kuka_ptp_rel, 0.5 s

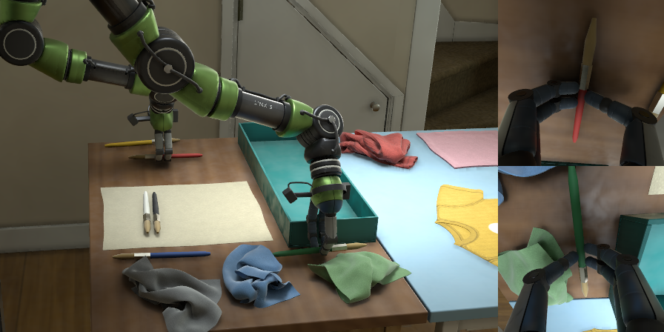R joints -6 29 41 -41 -77 -75, 611 -234 37, 0 0 -100, -5 100 0, 8, tips 0 -12 145, 12 13 146, -12 13 146. L joints 5 -16 92 -41 -78 -83, 336 313 6, -1 0 -100, -5 100 0, 7, tips 0 13 128, 12 -11 130, -12 -11 130. Torso joints 737. Base. Camera 193 -1543 788, 18 90 -39, 98 -18 4

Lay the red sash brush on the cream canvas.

R: PTP_REL {A1 0.02, A2 -0.31, A3 1.01, A4 0.10, A5 -0.52, A6 -0.49}
R: GRIP(0.0)
L: PTP_REL {A1 -0.09, A2 -0.17, A3 0.59, A4 0.06, A5 -0.37, A6 -0.21}
L: GRIP(0.0)
SET_torso({t1 36.2})
